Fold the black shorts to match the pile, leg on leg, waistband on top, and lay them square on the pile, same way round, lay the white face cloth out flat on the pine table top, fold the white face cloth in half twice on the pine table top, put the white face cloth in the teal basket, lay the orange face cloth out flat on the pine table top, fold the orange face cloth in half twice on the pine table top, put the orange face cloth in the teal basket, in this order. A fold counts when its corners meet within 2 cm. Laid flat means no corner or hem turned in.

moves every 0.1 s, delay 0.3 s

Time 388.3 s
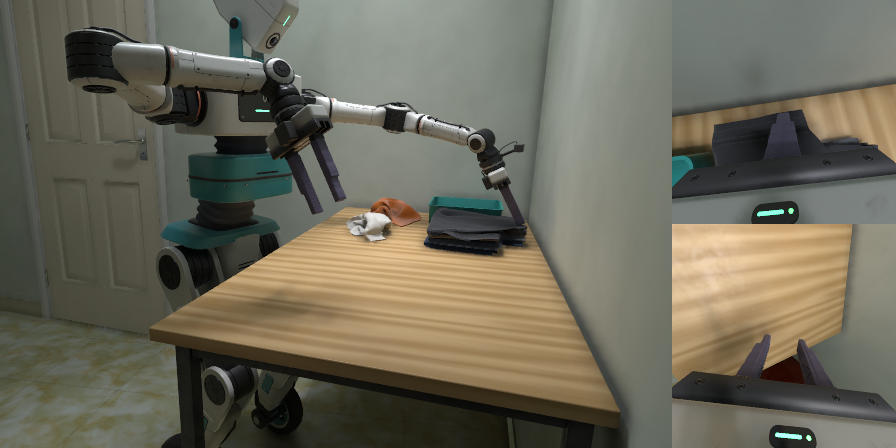C512 R498537455540587470570450449050e405476439 L638569569546587485469500405000e550494627

L502502506
L501502506
L501502506
L501501505
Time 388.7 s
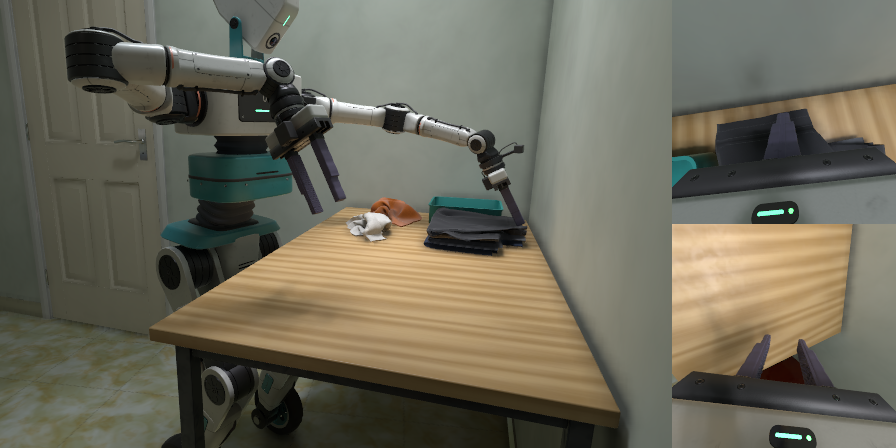C512 R498537455540587470570450449050e405476439 L639569572546587485469500405000e550495627

L501501504
L501501502
hold
hold
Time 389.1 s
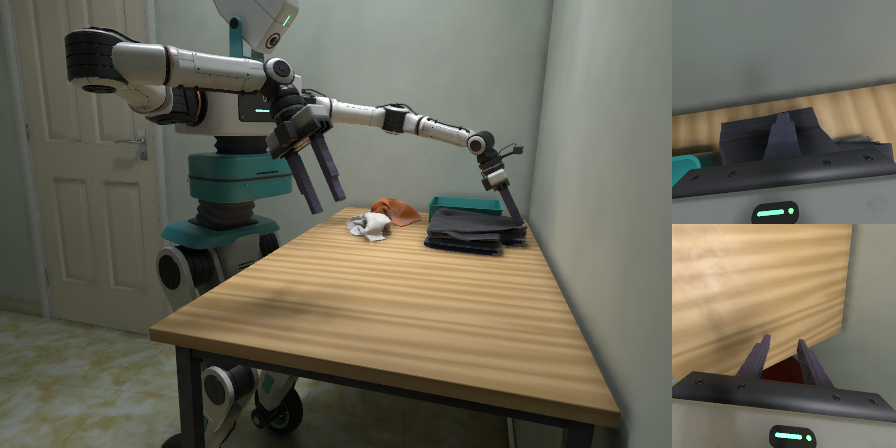C512 R498537455540587470570450449050e405477439 L640570574546587485469500405000e550495629

hold
L499497500
L499493499500499500510e501493500
L500489499500499500509
L499486498501500500524
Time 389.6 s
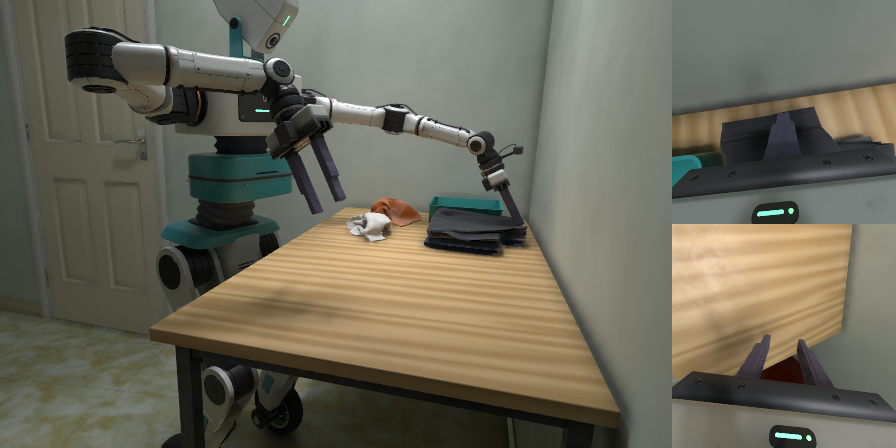C512 R498537455540587470570450449050e405476439 L640570574546587485469500405000e550495629

L497485497504500499500
L496485494507500497533
L494488490510500496500
L494490487513501495537
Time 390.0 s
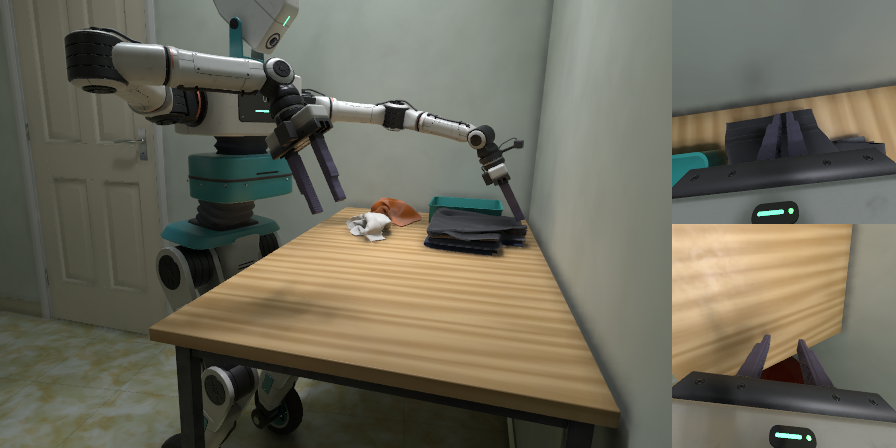C512 R498537455540587470570450449050e405477439 L639565574547587486470501405010e550492629

L494493486515501494500
L494495485514500494508
L495501487513500495500
L497506489513500495500
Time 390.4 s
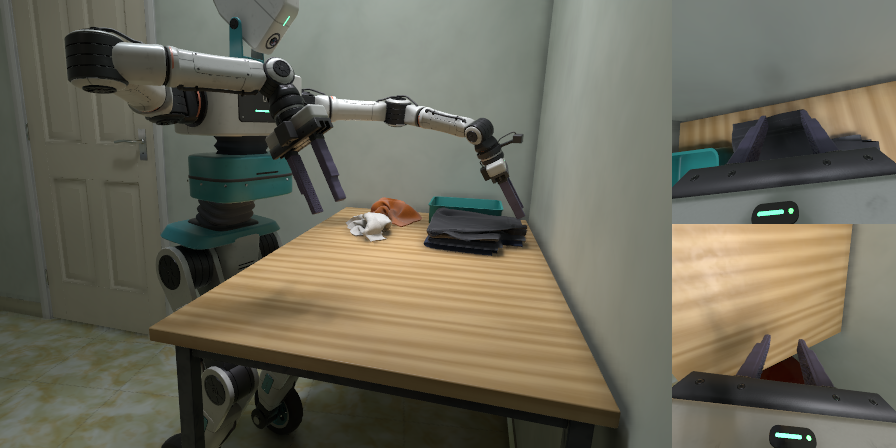C512 R498537455540587470570450449050e405477439 L637560569553585500470519407061e551489625

L499513492512500496500
L500517495510500497500
L501514502506500498500
L502509508
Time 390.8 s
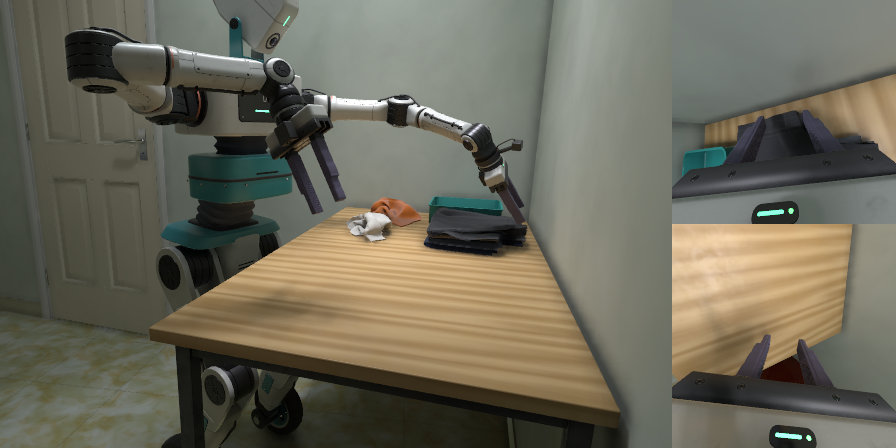C512 R498537455540587470570450449050e405477439 L635561564559579516472539413070e552489613

L503504510e501498504
L502501508500500500500
L501499506
L501500506
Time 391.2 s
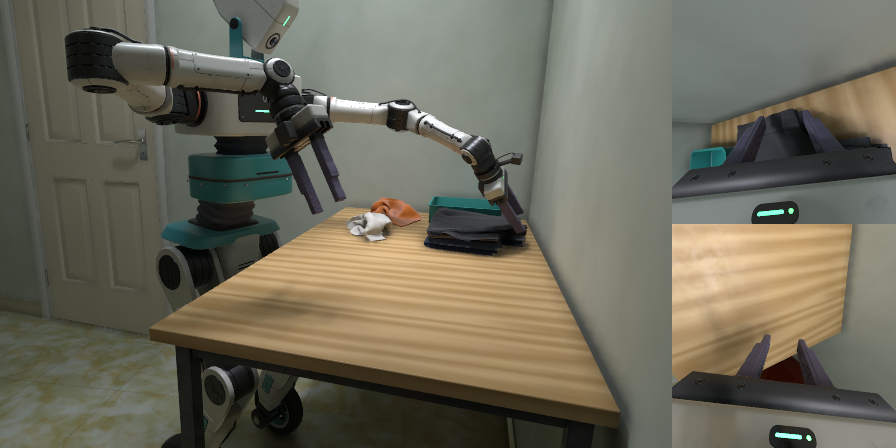C512 R498537455540586470570450449050e405477439 L636566565561576523473547416070e552492607

L502500507
L502500507
L502500506
L502500507
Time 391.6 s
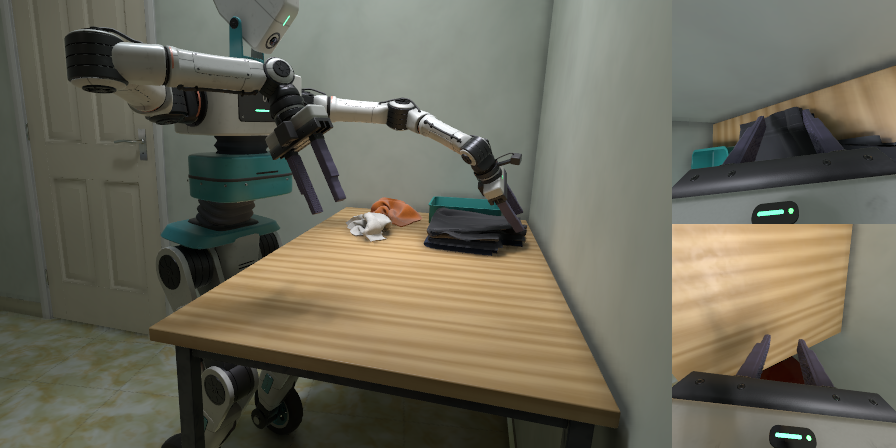C512 R498537455540587470570450449050e405476439 L636566568561576523473547416070e552491609

L502500507
L502501507
L502501507
L502502508
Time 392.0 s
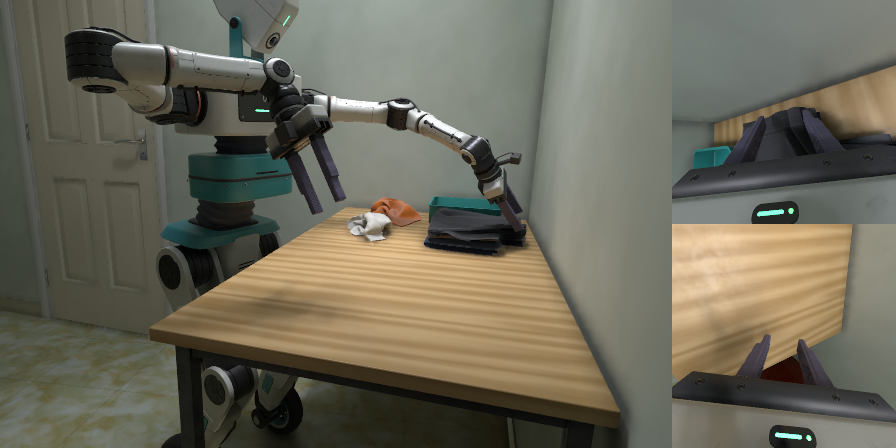C512 R498537455540587470570450449050e405476439 L637566571561576523473547416070e552491612

L502502508
L502502507
L502502506
L503502506
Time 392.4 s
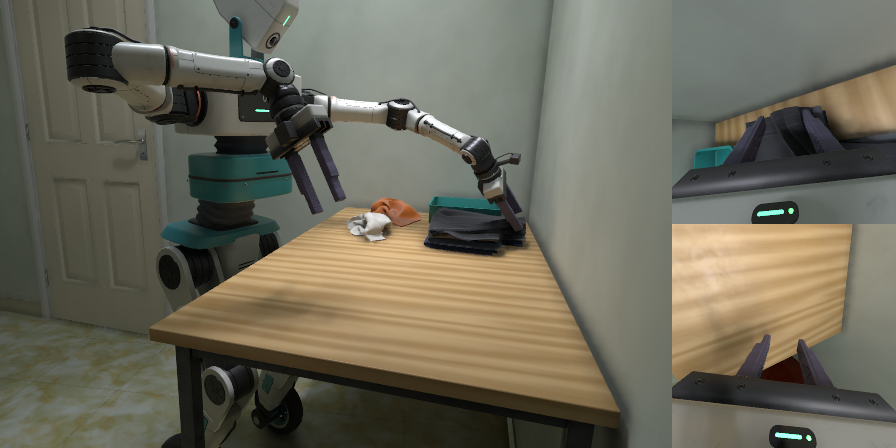C512 R498537455540587470570450449050e405476439 L638567574561576522473547416070e552491614

L503502507
L502502506
hold
hold
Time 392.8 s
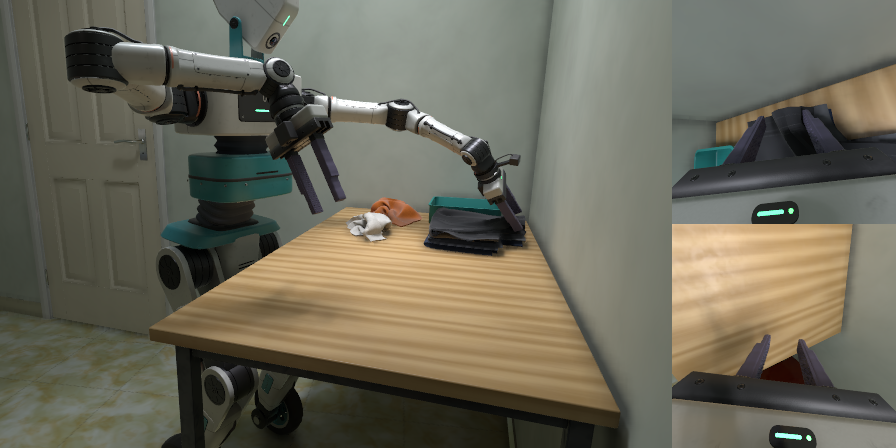C512 R498537455540587470570450449050e405476439 L639568577561576522473547416070e552492616

L500500501
hold
hold
L501501500
L501502501
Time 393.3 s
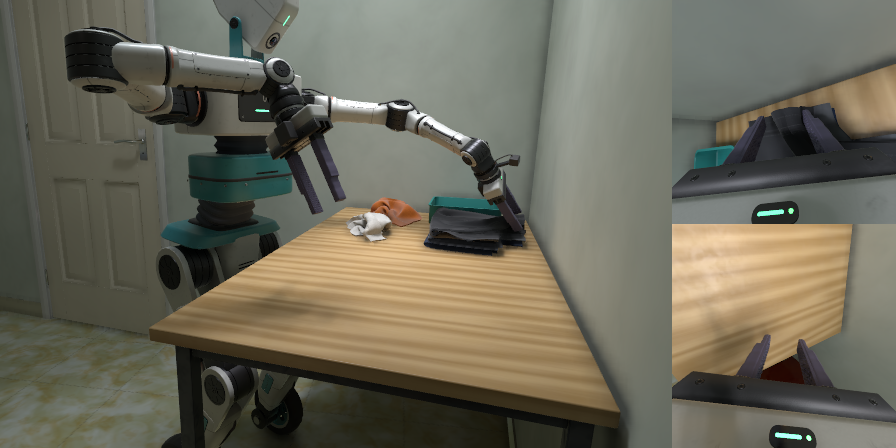C512 R498537455540587470570450449050e405476439 L639568578561576522473547416070e552492617

L500503502
L500503503
L501504503
L501504503
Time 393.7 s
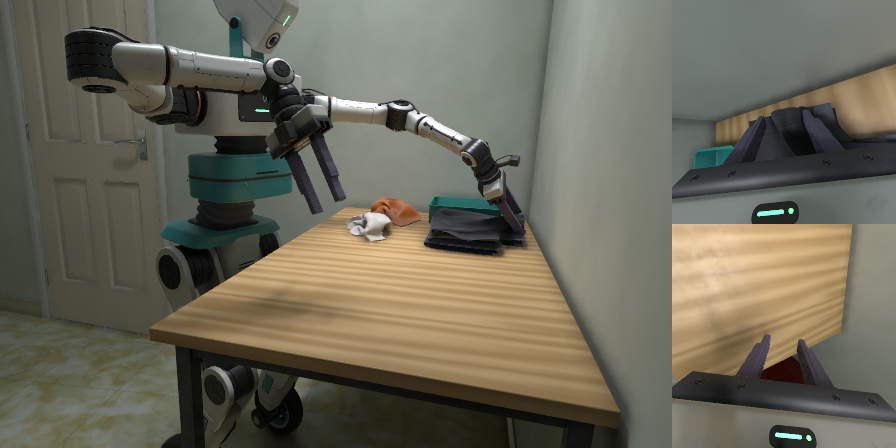C512 R498537455540587470570450449050e405476439 L640568578561576522473547416070e552492617

L501505504
L501506504
L500501500500500500500
L500501500501500500500
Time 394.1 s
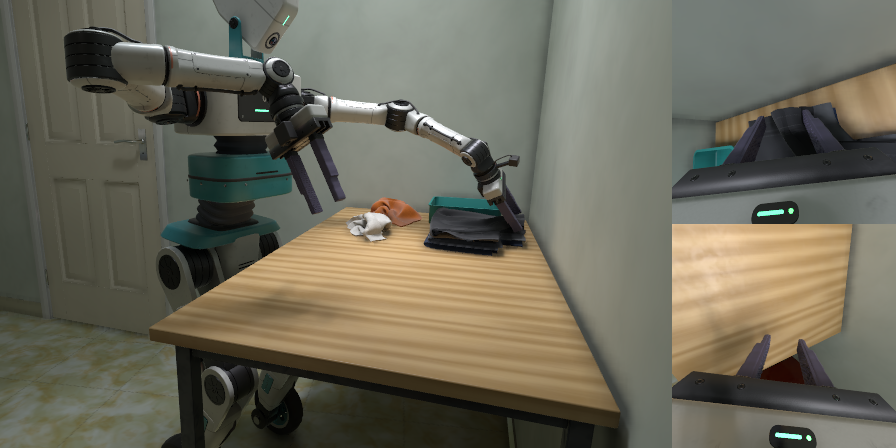C512 R498537455540586470570450449050e405476439 L640569579561576522473546415070e552492617

hold
L500501501
hold
hold
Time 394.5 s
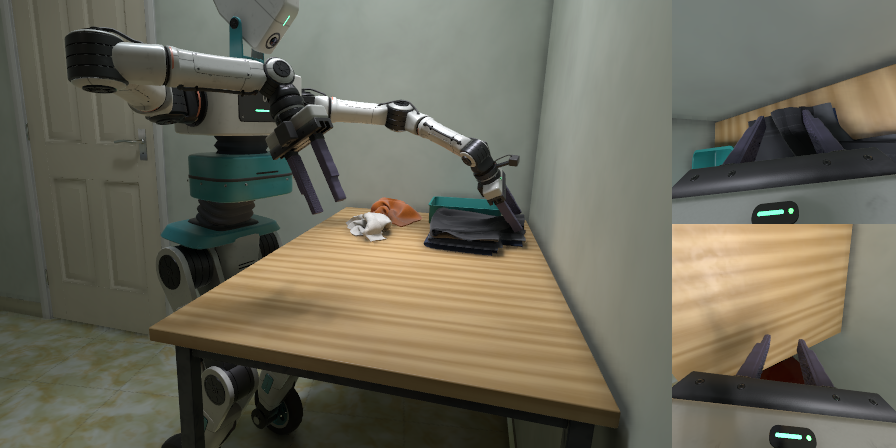C512 R498537455540587470570450449050e405476439 L640569579562576521473546415069e552492618

L500501501501499500500
L500502501
L500502499
L500502498
L499502496
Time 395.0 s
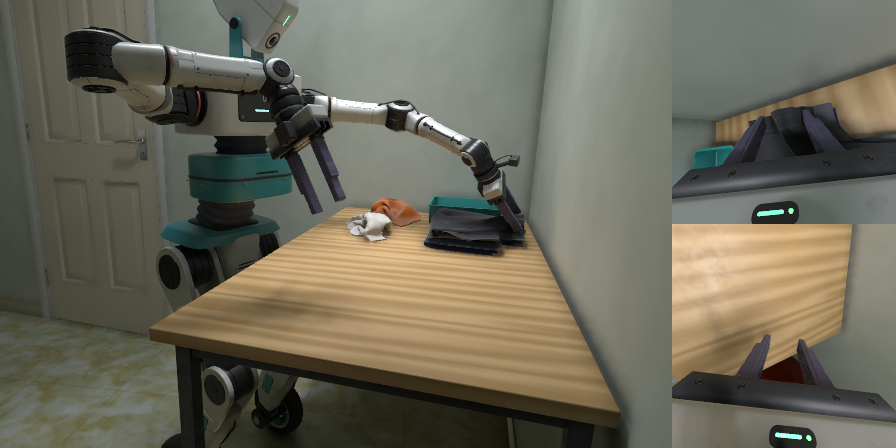C512 R498537455540586470570450449050e405476439 L639569579561576522473546416070e552492617

L499502495
L499502494
L499502494
L499502494
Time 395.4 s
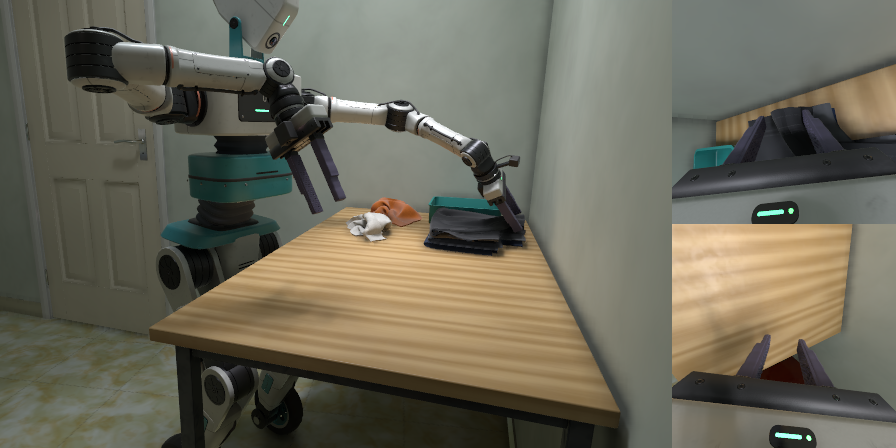C512 R498537455540586470570450449050e405476439 L639569578561576523474547416069e552493616

L499502494
L499502494
L499502494
L499502493
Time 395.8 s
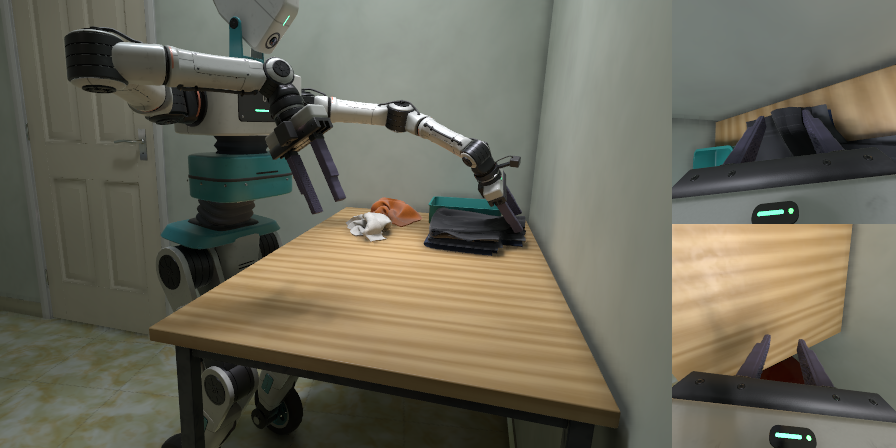C512 R498537455540586470570450449050e405476439 L639569576561575523474547416069e552493615

L499502493
L499501494
L499501494
hold
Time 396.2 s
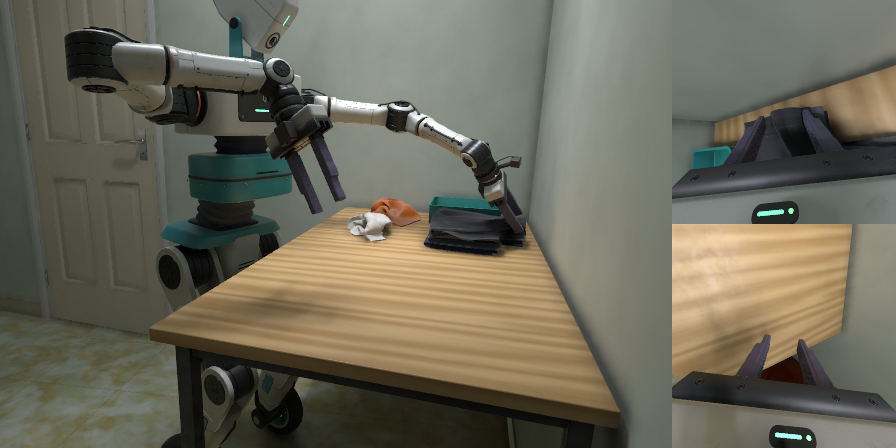C512 R498537455540586470570450449050e405476439 L639569574562575523474547416069e552493613

hold
hold
L499502496
L499502495
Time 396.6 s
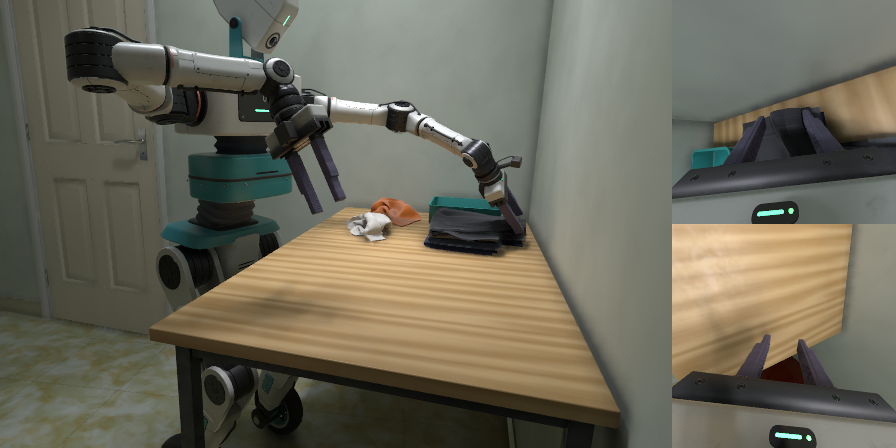C512 R498537455540586470570450449050e405476439 L638569573561575523474547416069e552493612

L499501494
L499502493
L499502493
L499501494
L499501494
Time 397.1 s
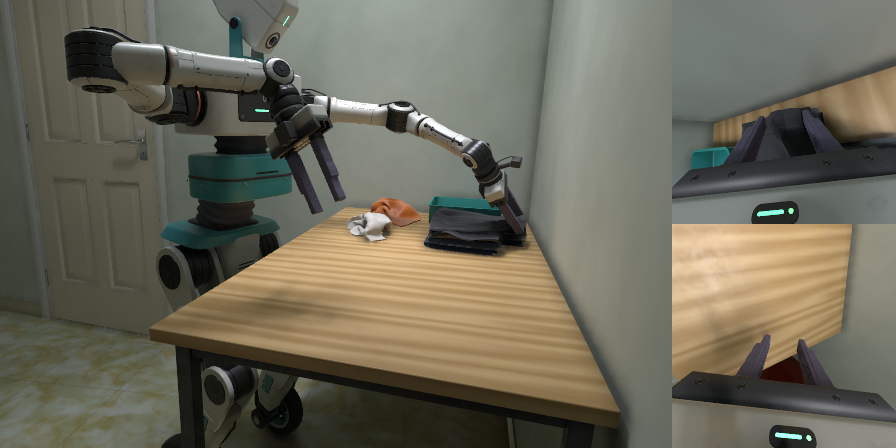C512 R498537455540586470570450449050e405476439 L638569572562575523474547416069e552493611

L499501494
L499501494
L499501494
hold
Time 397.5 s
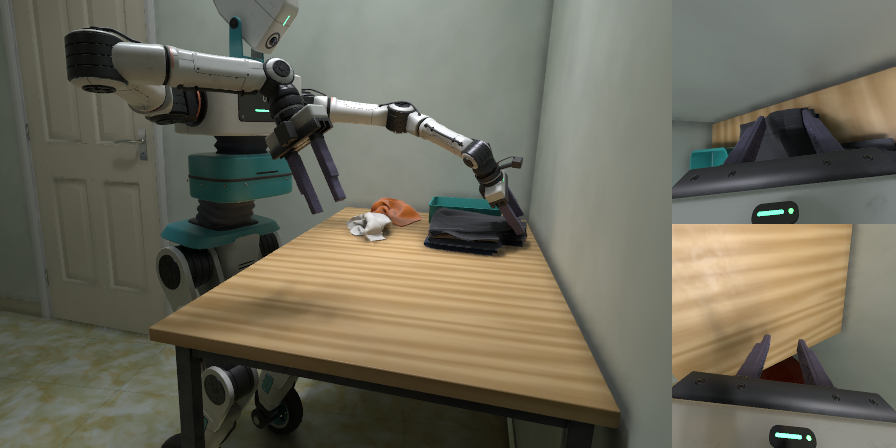C512 R498537455540586470570450449050e405476439 L638569570561575523474547416069e552494610

hold
hold
hold
L500499499
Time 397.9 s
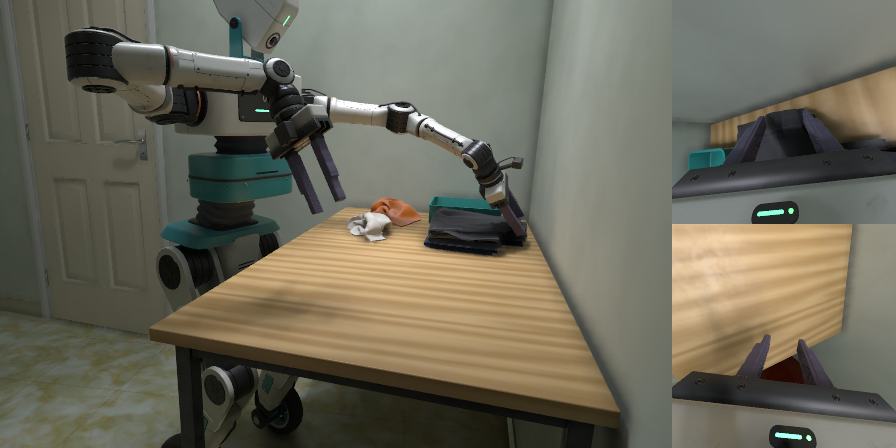C512 R498537455540587470570450449050e405476439 L637569568561576523474547416070e552494608

L500498499
L499497497
L499496496
L498496494
L498496493
L497497492
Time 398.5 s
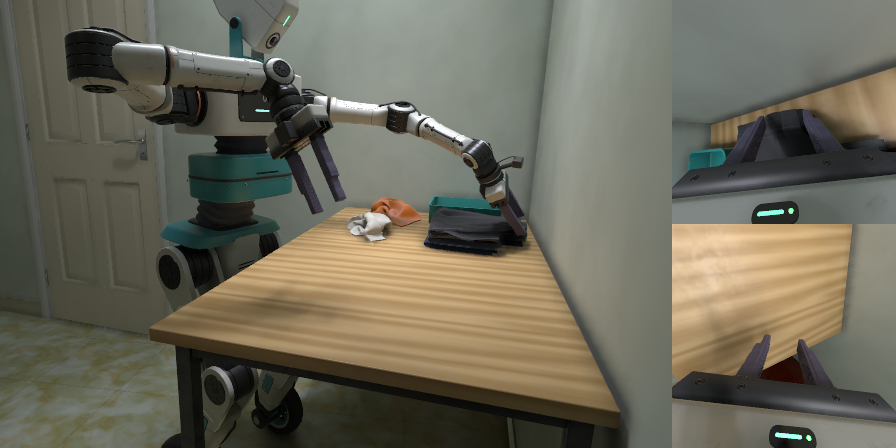C512 R498537455540587470570450449050e405476439 L637568568561576523474547416070e552494608

L497497493
L497496493499500501500
L497495494498500501496
L497494495497500501500
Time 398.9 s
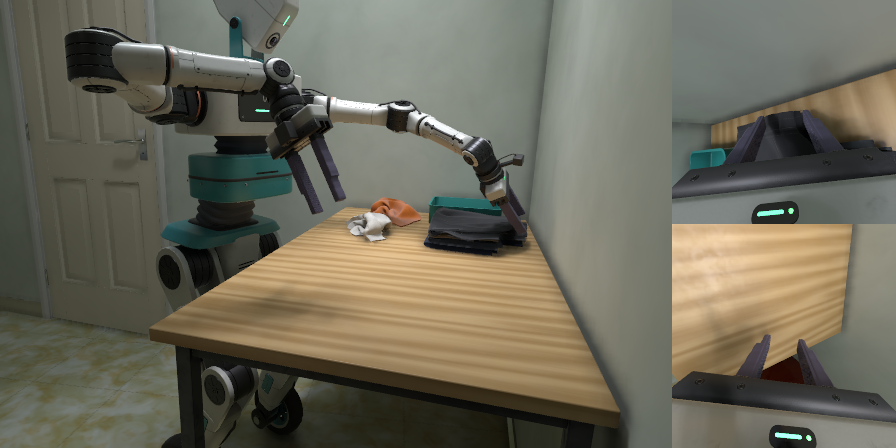C512 R498537455540587470570450449050e405476439 L636567565561576523474547416070e552493607

L497494495497500501494
L497493496497500501500
L497493496497500501500
L497493497497500501500
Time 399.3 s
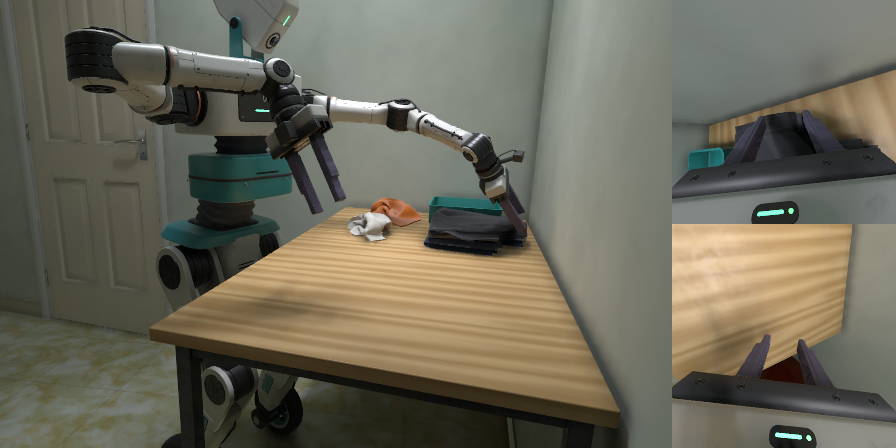C512 R498537455540587470570450449050e405476439 L635565562561577521473544414070e552492607

L497493497497500501496
L497493498497500501500e500492506
L498493498497500501500
L498493499498500501500
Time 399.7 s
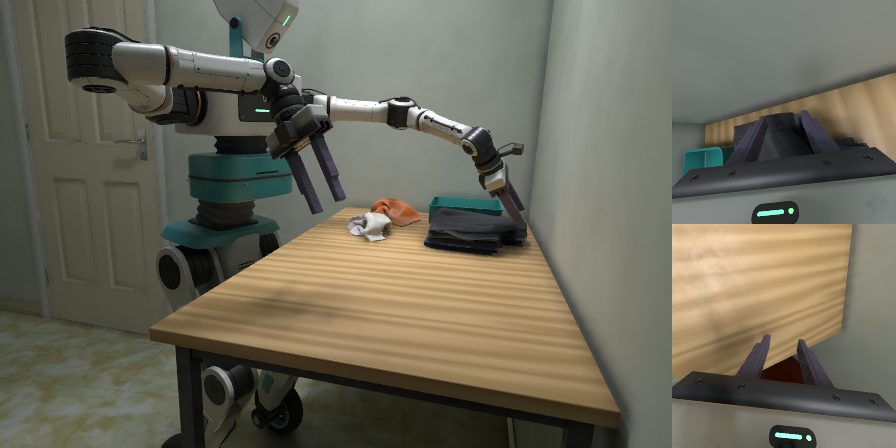C512 R498537455540587470570450449050e405476439 L634561560559579517472540413064e552490609

L498494499498500501500
L499496500
L499497500499500500497
L499499500499500500497
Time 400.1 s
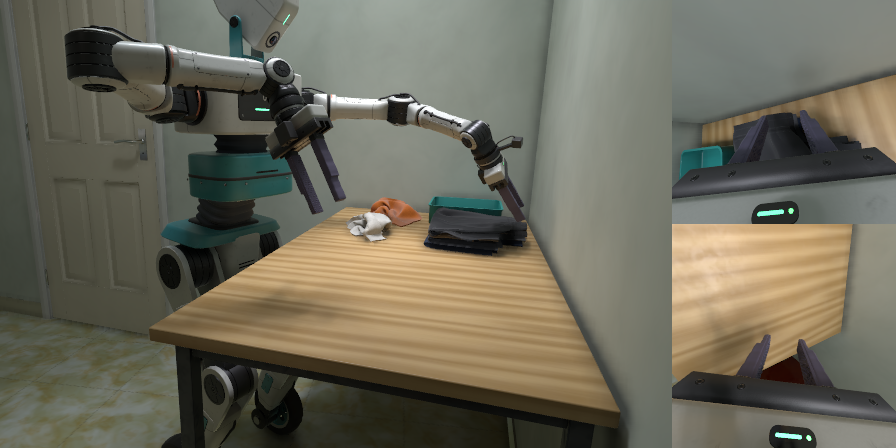C512 R498537455540587470570450449050e405476439 L633558560558580514472536411060e552488611

hold
L500500500
hold
hold
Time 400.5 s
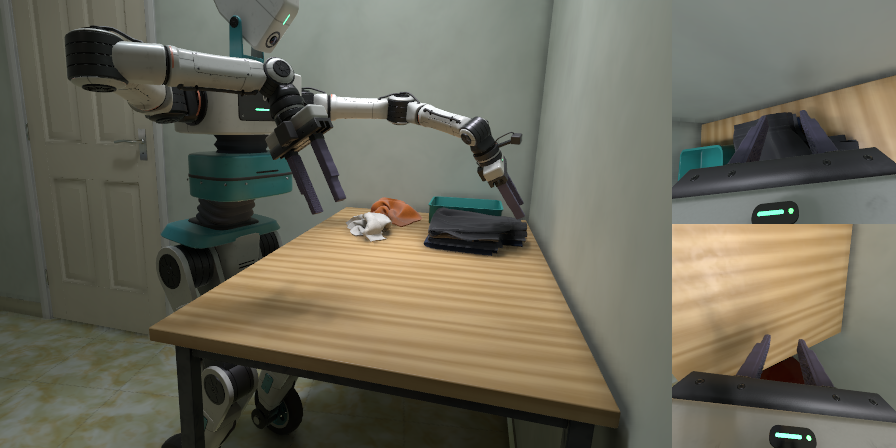C512 R498537455540587470570450449050e405476439 L632557560558580512472534410060e552487612

hold
L501500502
L502500504498500501490
L503500506496500502500
L504501509495500503489
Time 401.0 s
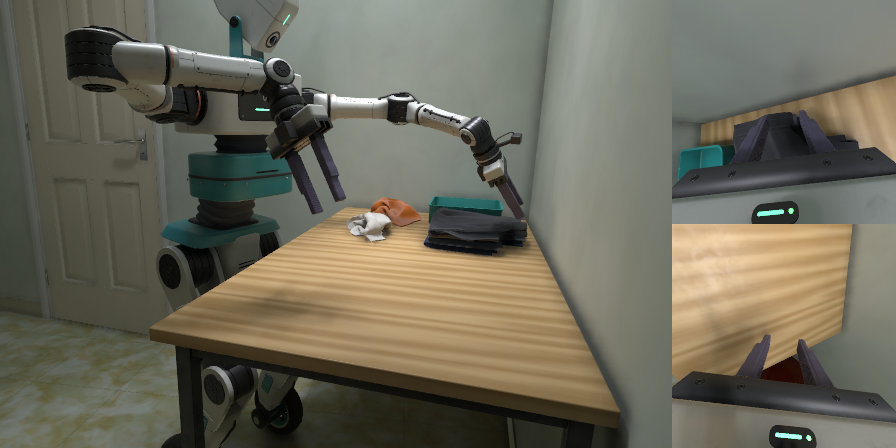C512 R498537455540587470570450449050e405476439 L632557560558581512472534410057e552487612

L505501510493500504500
L506501512492500504487
L505502512492500504500
L505504512491500505486
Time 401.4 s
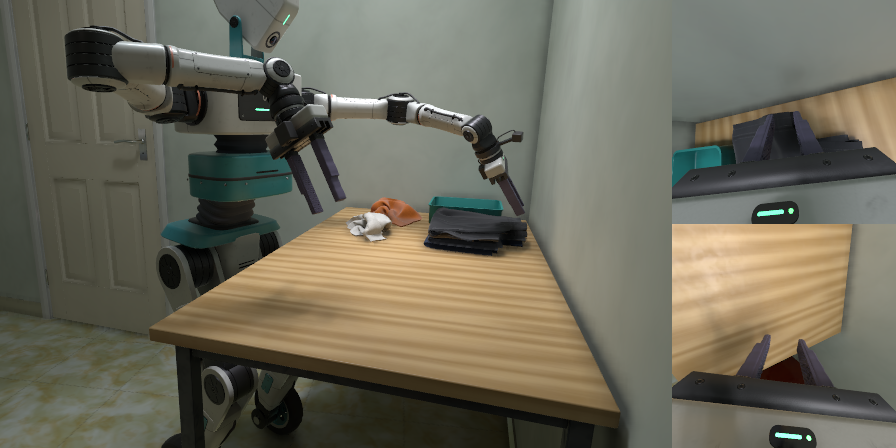C512 R498537455540587470570450449050e405476439 L634557563555583507471527408036e552487616

L506505511490499506500
L506505510489499506493
L505507508491500504500
L505510507494500503500
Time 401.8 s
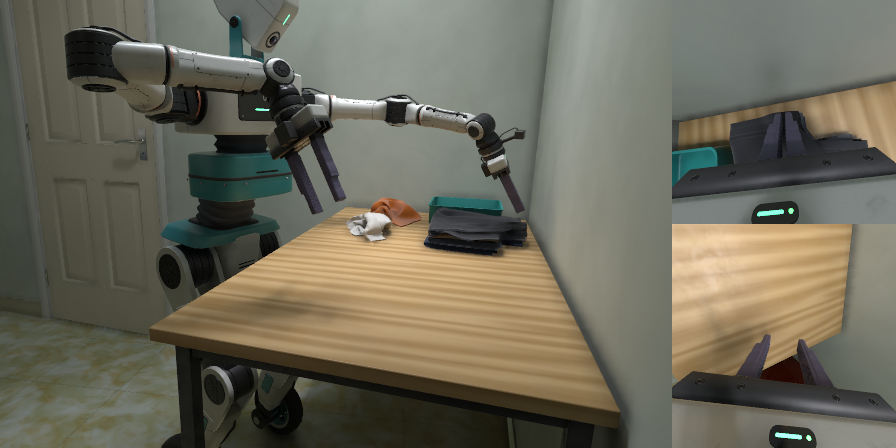C512 R498537455540587470570450449050e405476439 L636558568549587496470513406007e551489623

L504513505
L503515503
L502516501
L501515500
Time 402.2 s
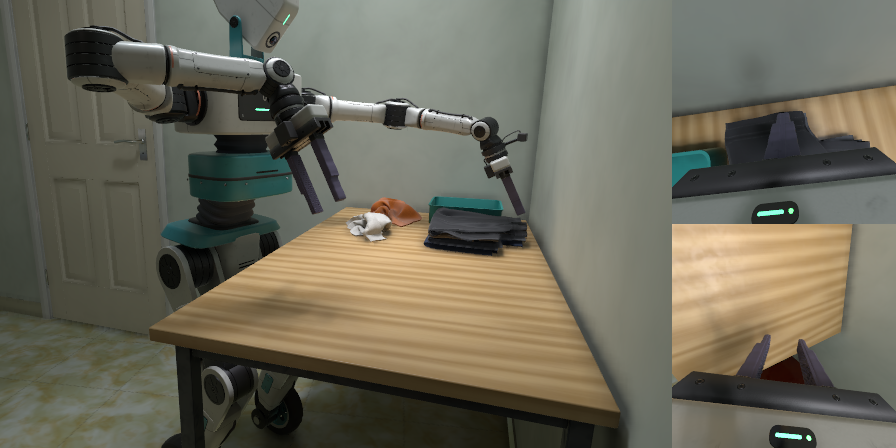C512 R498537455540586470570450449050e405476439 L638562571543589486470500405000e551491626

L500513499
L499512498
L499509498
L500506498
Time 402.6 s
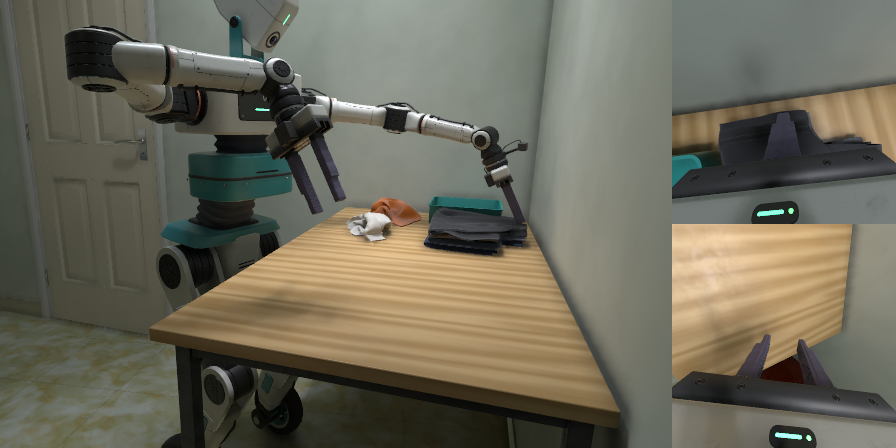C512 R498537455540587470570450449050e405476439 L639569572543589486470500405000e551494625

hold
hold
hold
L500501501
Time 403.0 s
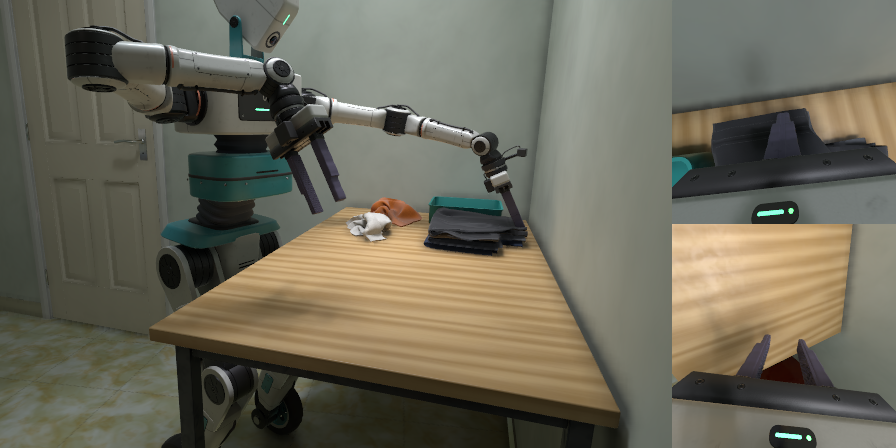C512 R498537455540587470570450449050e405476439 L639572571543589486470500405000e551496624

L500502500
L500504500
L500504500
L500504500
L500505500
L500506500
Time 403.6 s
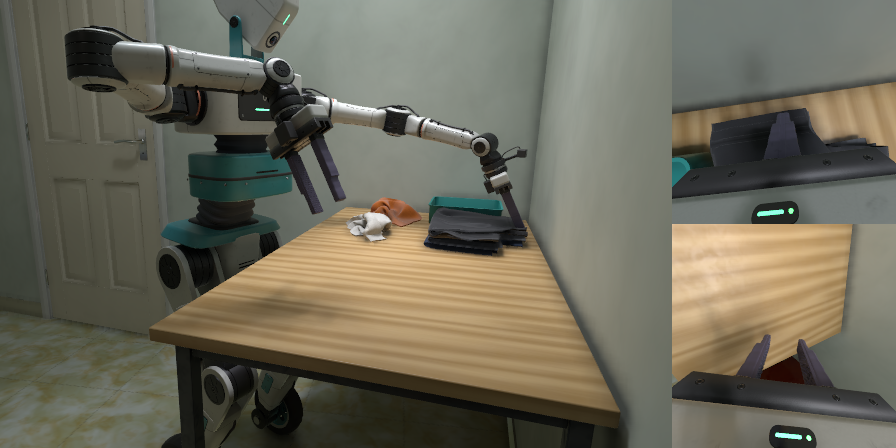C512 R498537455540587470570450449050e405476439 L639573571543589486470500405000e551497623

L500507500
hold
L500501500
hold
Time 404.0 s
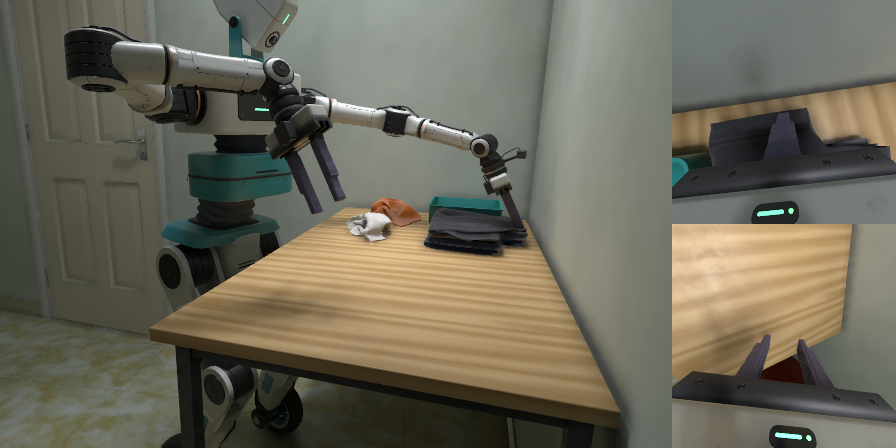C512 R498537455540586470570450449050e405476439 L639573571544589486470500405000e551497623

hold
hold
hold
hold
L499500500
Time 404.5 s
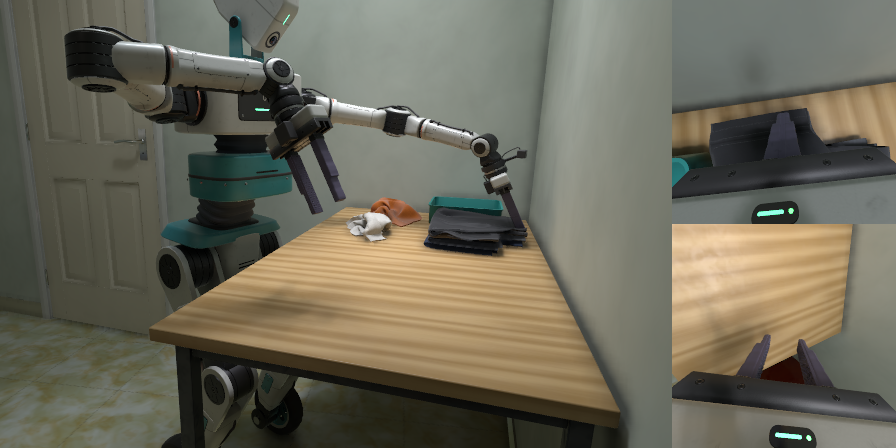C512 R498537455540587470570450449050e405476439 L639573571543589486470500405000e551497623

L499499500
L500497500
L500493499
L499491497
L499490496
L499493494
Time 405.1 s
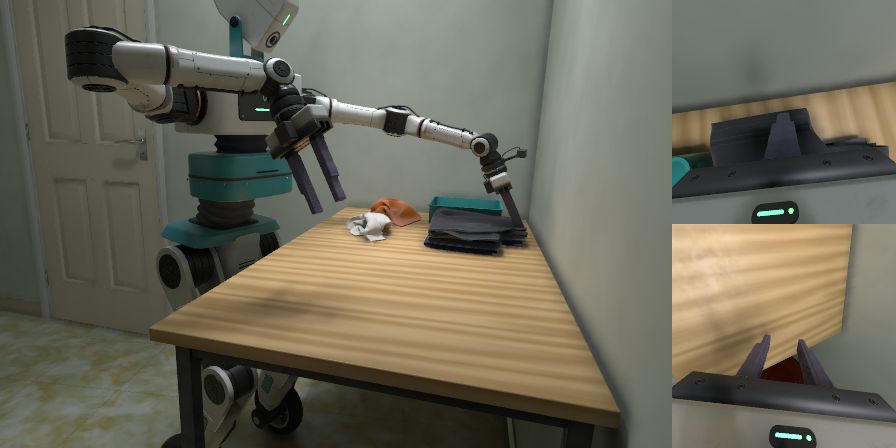C512 R498537455540587470570450449050e405476439 L639572571543589487470500405000e551497624

L498495492
L498497490
L498498489
L499499489
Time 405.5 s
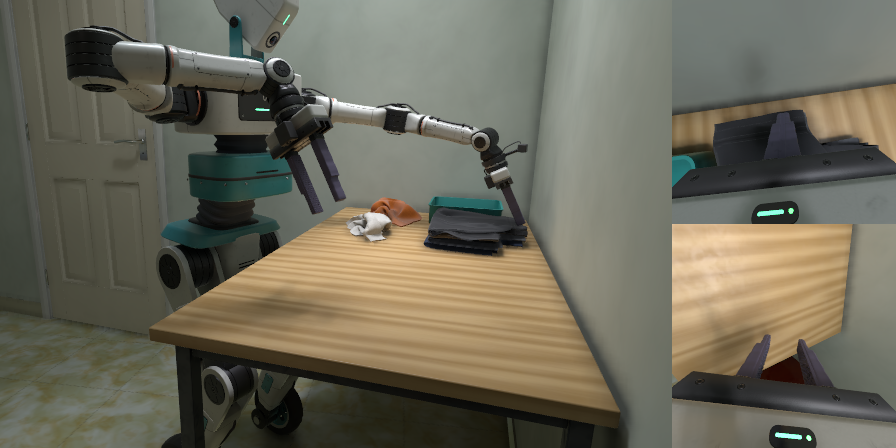C512 R498537455540587470570450449050e405476439 L638569569543589487470500405000e551495624

L499500490
L500504493
L500508496
L500509498
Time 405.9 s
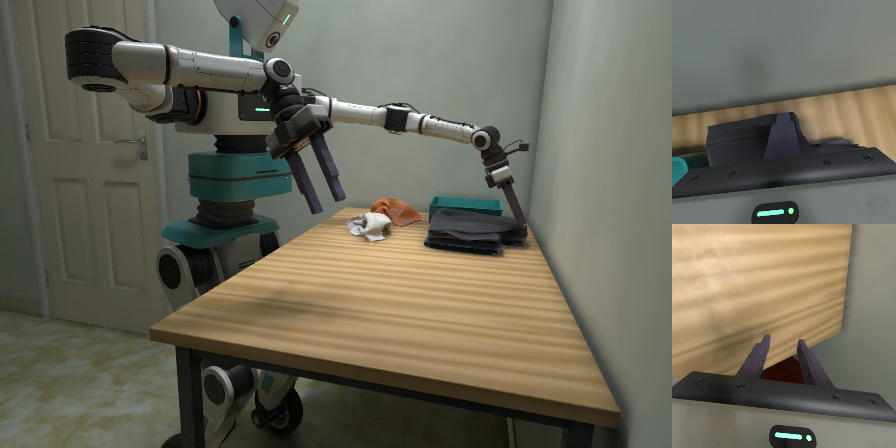C512 R498537455540587470570450449050e405476439 L637568565543589486470500405000e551495621

L500508499
L500506500
L501504500
L501503500
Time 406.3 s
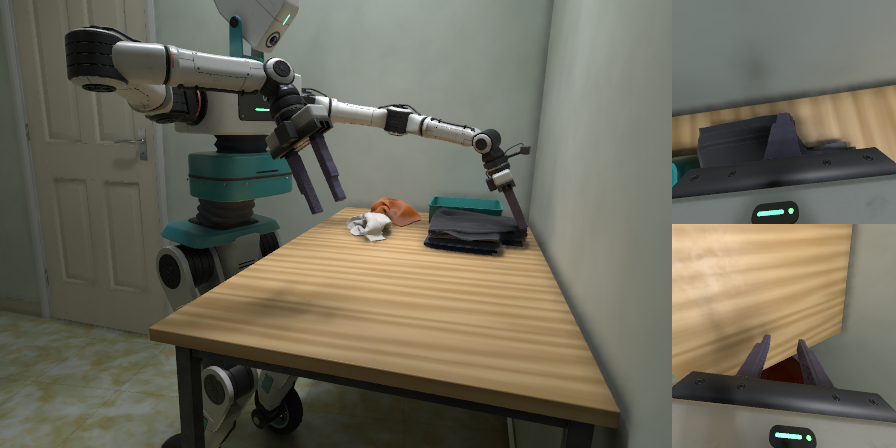C512 R498537455540587470570450449050e405476439 L637570563543589487470500405000e551496618

hold
hold
hold
hold
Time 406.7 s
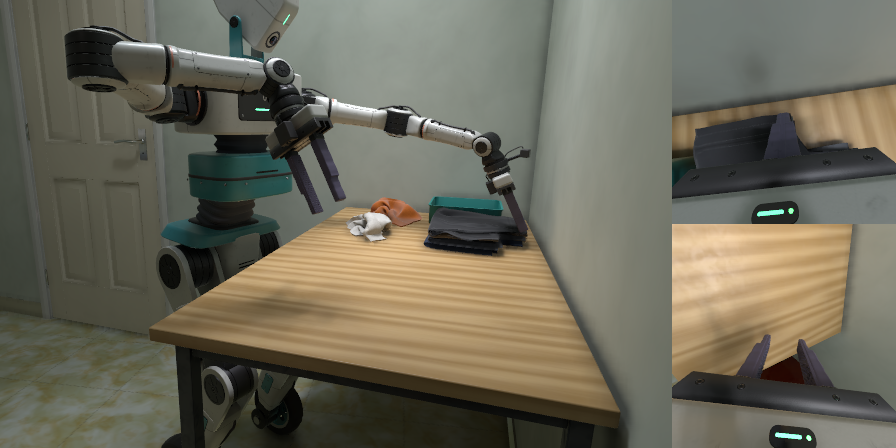C512 R498537455540586470570450449050e405476439 L638572562543589486470500405000e551497618

L500503500
L500504500
L500504500
L500505500
L500506500
L500506500
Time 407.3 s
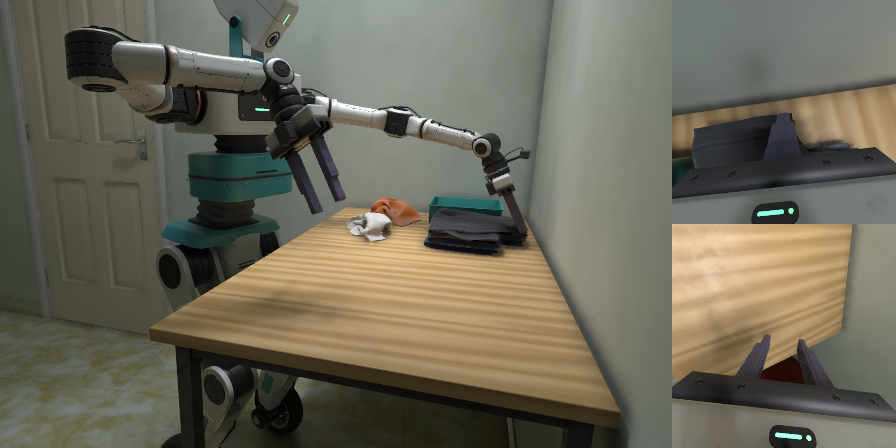C512 R498537455540587470570450449050e405476439 L638573562543589486470500405000e551498618

L500508501
L501501500
L500501500
hold
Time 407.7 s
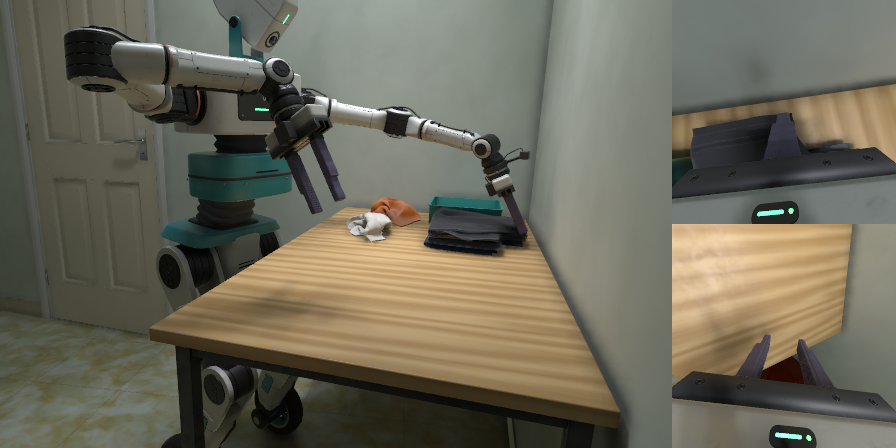C512 R498537455540586470570450449050e405476439 L638573562544589486470500405000e551498618

hold
hold
L500502500
hold
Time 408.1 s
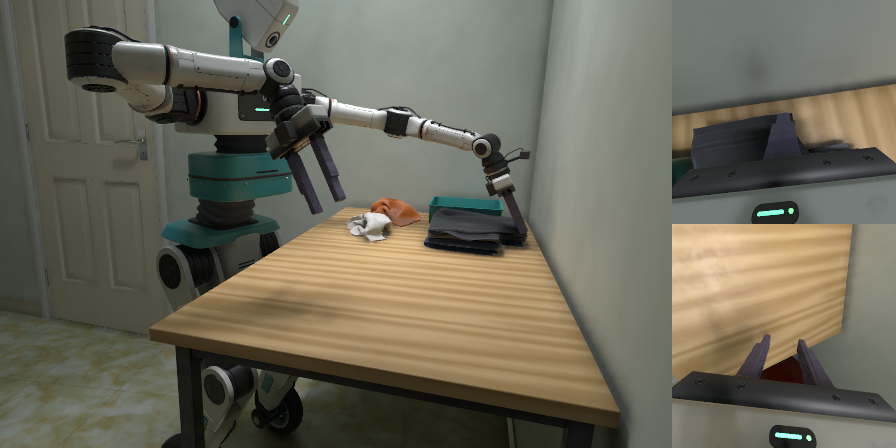C512 R498537455540587470570450449050e405476439 L638573562543589486470500405000e551498618

L500499501
L500496501
L500491501
L499486500500500500510
L498482500500500500507
L497480499500500500512
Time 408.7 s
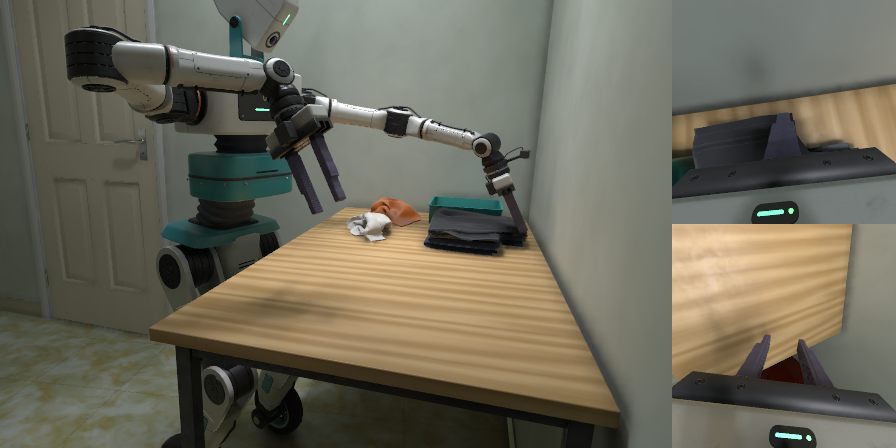C512 R498537455540587470570450449050e405476439 L637572563543589486470500405000e551497618

L495480499
L493480499500500500518
L490482499
L489483497500500500520
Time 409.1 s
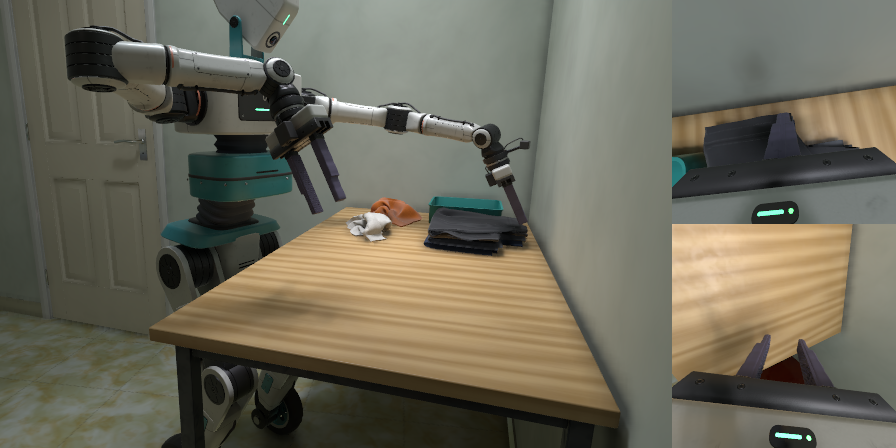C512 R498537455540587470570450449050e405476439 L637565563543589487470500405001e551494620

L489486497
L490489497
L492492499
L495495499
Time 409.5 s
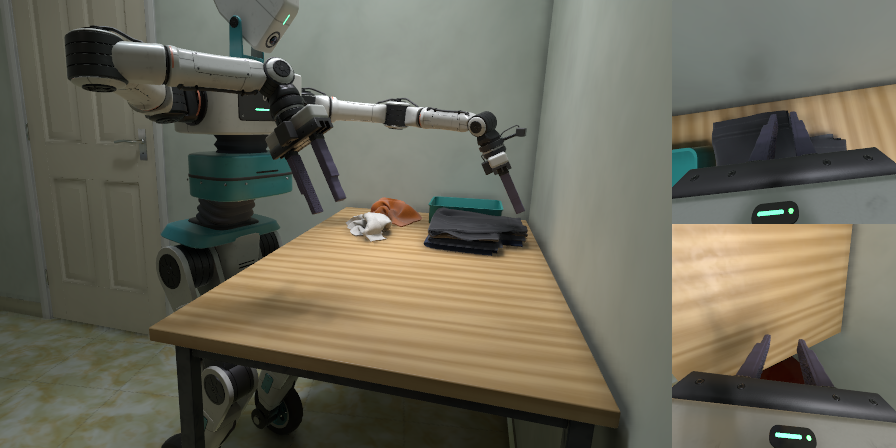C512 R498537455540587470570450449050e405476439 L633557562544589487470500405024e551491625

L497498499
hold
L500500500
hold
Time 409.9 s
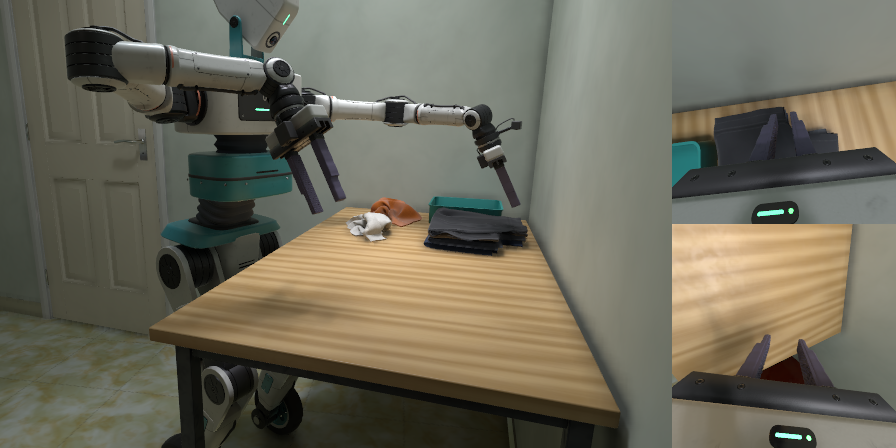C512 R498537455540587470570450449050e405476439 L629553561544589487470501405024e551489627

L499500500500500500503
L494497500500502501500
L488495501501504502505e499494507
L480491502503507502500e499491511
L472488502504509503500
